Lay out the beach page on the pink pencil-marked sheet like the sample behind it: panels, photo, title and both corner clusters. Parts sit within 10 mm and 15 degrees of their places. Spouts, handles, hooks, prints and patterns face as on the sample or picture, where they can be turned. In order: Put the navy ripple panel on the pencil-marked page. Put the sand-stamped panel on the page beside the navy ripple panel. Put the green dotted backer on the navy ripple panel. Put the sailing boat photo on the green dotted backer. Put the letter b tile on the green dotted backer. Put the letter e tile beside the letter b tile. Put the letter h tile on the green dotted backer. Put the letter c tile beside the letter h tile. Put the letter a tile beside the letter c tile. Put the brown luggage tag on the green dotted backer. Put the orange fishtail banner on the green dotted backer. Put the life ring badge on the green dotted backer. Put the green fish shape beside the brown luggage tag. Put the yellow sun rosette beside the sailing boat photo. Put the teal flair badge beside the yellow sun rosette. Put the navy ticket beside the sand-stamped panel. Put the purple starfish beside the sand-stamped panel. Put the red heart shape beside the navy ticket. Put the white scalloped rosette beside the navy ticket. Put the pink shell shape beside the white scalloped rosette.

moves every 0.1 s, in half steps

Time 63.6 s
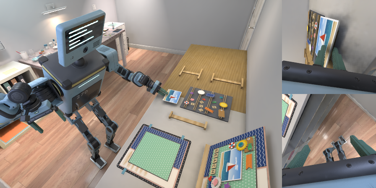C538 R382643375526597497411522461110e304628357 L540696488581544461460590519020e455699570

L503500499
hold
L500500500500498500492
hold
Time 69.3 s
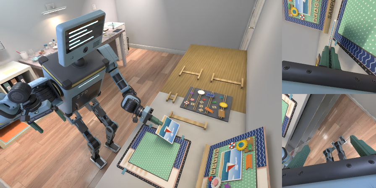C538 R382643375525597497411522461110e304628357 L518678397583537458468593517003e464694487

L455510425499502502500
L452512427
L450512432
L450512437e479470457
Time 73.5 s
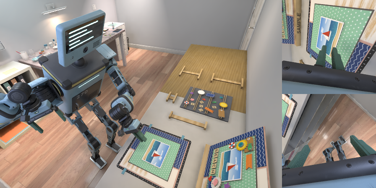C538 R382643375526597497411522461110e304628357 L493682376557576471432564536015e463668464

B506506491
B513512480
B520518469
B527523461
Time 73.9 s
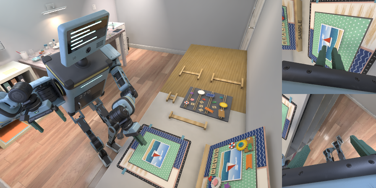C538 R383643376525597495408523467110e304628361 L493682369555576467435564540015e469668460

B532527454
B535530448
B537532444
B539533443
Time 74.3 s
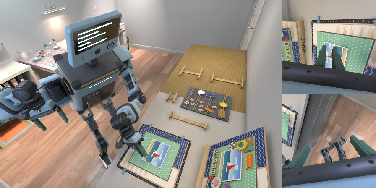C538 R385643376524597491404523482110e305628374 L493682352549576458442564550015e482668446

B538533443
B537531445
L500500500 B534528450
B529525458
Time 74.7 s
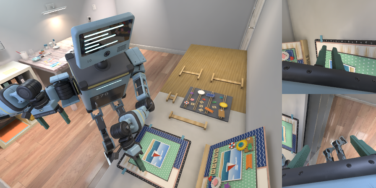C538 R388643376523597488403522498110e308628387 L490682334542577451451564558015e495668429

B523520466
B516515474
B509509484
hold
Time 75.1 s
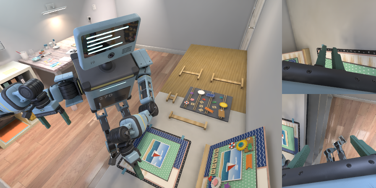C538 R388643376522597486403522504110e310628393 L488682328538577448455564562015e500668420

hold
hold
hold
hold
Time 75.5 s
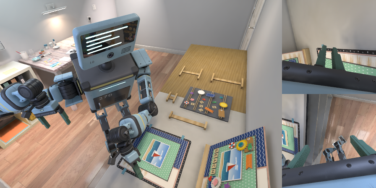C538 R388643376522597486403522504110e310628393 L488682328539577448455564562015e500668420

hold
hold
L513498512501498503518
L528496527502496505500
